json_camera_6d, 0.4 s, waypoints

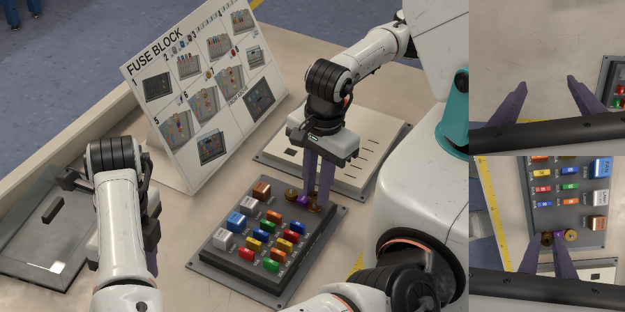R 154 70 1274, 0 75 66, -71 -47 53, 23. L -144 201 992, 1 75 66, 33 -63 70, 80. Base. Camera 953, 0 -75 -66
{"right": {"position": [0.154, 0.070, 1.274], "rotation": [-0.703, 0.474, -0.530, -0.711, -0.465, 0.527], "gripper": 0.023}, "left": {"position": [-0.144, 0.201, 0.992], "rotation": [-0.943, -0.217, 0.254, 0.334, -0.627, 0.704], "gripper": 0.080}, "base": [0.000, 0.000, 0.000]}

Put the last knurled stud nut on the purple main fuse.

{"right": {"position": [0.154, 0.075, 1.278], "rotation": [0.109, 0.656, -0.747, -0.994, 0.074, -0.080], "gripper": 0.000}, "left": {"position": [-0.144, 0.201, 0.992], "rotation": [-0.943, -0.217, 0.254, 0.334, -0.627, 0.704], "gripper": 0.080}, "base": [0.000, 0.000, 0.000]}
